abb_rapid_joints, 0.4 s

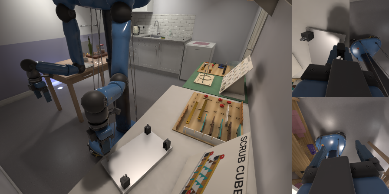R joints 4 -4 119 0 -115 -4, 396 -237 915, 0 0 -100, 0 -100 0, 94. L joints 22 23 87 0 -111 -42, 532 395 934, 0 0 -100, -36 -93 0, 23. Torso joints 736. Base. Camera 786 699 1400, -77 -36 -53, -43 90 1
T_ROB_R: MoveAbsJ [3.9,-3.9,119.3,0.0,-115.2,-3.9], vmax, fine, tool0;
T_ROB_R: g_MoveTo 94.0;
T_ROB_L: MoveAbsJ [21.7,23.0,87.5,0.1,-110.5,-42.5], vmax, fine, tool0;
T_ROB_L: g_MoveTo 23.5;
Set_torso [735.8];
Set_base [0.0,0.0,0.0];

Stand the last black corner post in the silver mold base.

T_ROB_L: MoveAbsJ [21.7,22.7,86.3,0.1,-109.0,-42.5], vmax, fine, tool0;
T_ROB_L: g_MoveTo 0.4;
Set_base [0.1,0.0,0.0];
